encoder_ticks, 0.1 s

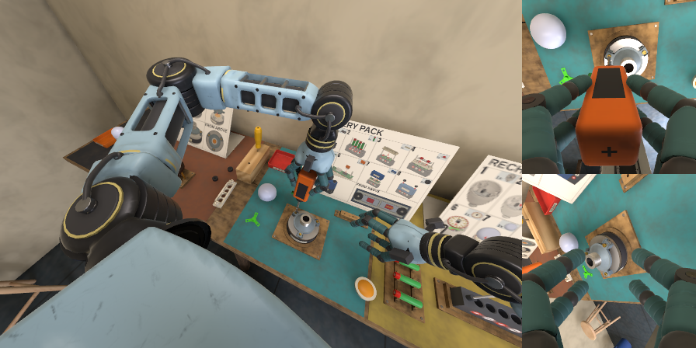R joints 65 54 -76 124 -101 53 -9, 418 -36 174, 17 62 -77, -19 -74 -64, 44, tips 19 -30 131, 19 29 131, -19 30 131, -19 -30 131. L joints 102 48 -95 116 -79 91 -14, 405 148 233, -3 0 -100, 14 -99 0, 31, tips 20 24 129, 19 -24 130, -19 -25 130, -19 26 130. Torso joints 723. Base. Head 41 50. Camera 110 50 616, 48 42 -77, 66 -75 0
2786,2667,1183,3462,904,2648,1945,44,19,-30,131,19,29,131,-19,30,131,-19,-30,131,3210,2593,967,3371,1147,3079,1891,31,20,24,129,19,-24,130,-19,-25,130,-19,26,130,723,0,0,2048,2519,2621

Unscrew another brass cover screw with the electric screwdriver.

2786,2670,1184,3468,903,2648,1948,44,19,-30,131,19,30,131,-19,30,131,-19,-30,131,3234,2599,986,3415,1178,3094,1950,16,19,-2,119,21,17,106,-19,17,107,-19,-17,107,723,0,0,2048,2518,2621
